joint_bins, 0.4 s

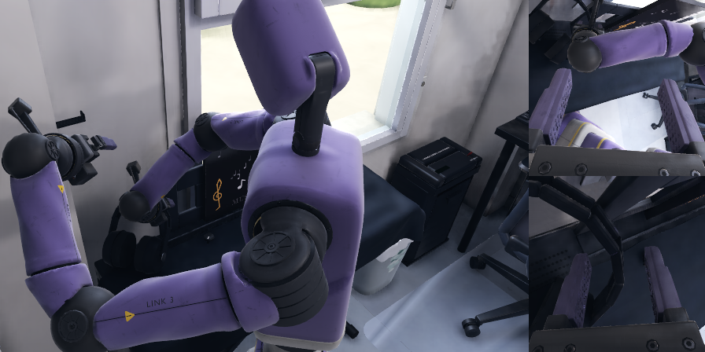R joints 68 35 -106 77 -134 97 109, 357 -289 855, -3 -74 -67, -79 -40 47, 42. L joints 72 19 -43 92 -87 79 16, 385 -62 1158, 1 -82 -57, -73 -39 56, 68. Torso joints 420. Camera 39 539 1634, 7 -79 -61, -99 -14 7

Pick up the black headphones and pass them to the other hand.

118 125 126 109 124 112 125 8 128 128 128 128 128 128 128 255 128
